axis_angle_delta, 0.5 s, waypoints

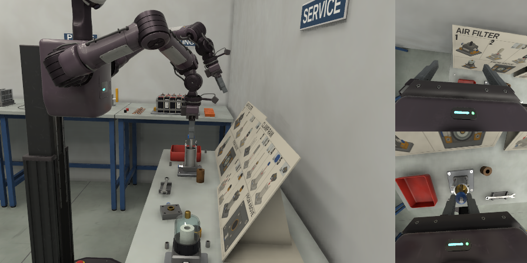R 474 0 161, 0 0 -100, 0 -100 0, 27. L 610 253 324, 45 2 -89, 4 -100 0, 110. Base. Camera 485 -1217 462, 1 97 -23, 100 0 4

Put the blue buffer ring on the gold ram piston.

right position: 0.0 0.0 -3.7; rotation: 0.41 -0.89 -0.21 0.1; gripper: 0.0
left position: 0.0 0.0 0.0; rotation: 0.93 0.37 -0.03 0.1
base: 0.0 0.0 0.0
